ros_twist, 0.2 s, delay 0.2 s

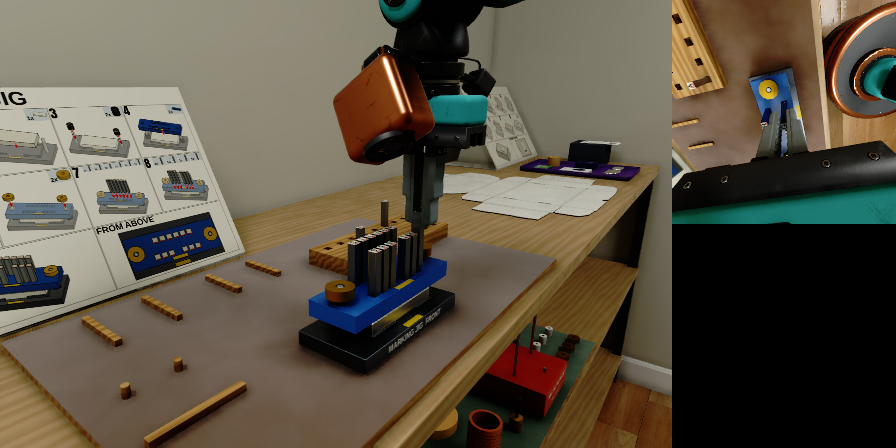R 513 -162 132, 0 0 -100, -100 3 0, 9. Camera 288 272 258, 60 -75 -28, -79 -62 -1

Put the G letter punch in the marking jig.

twist: {linear: {x: -0.001, y: -0.001, z: -0.022}, angular: {x: 0.00, y: 0.00, z: 0.00}}
gripper: {position: 0.000}
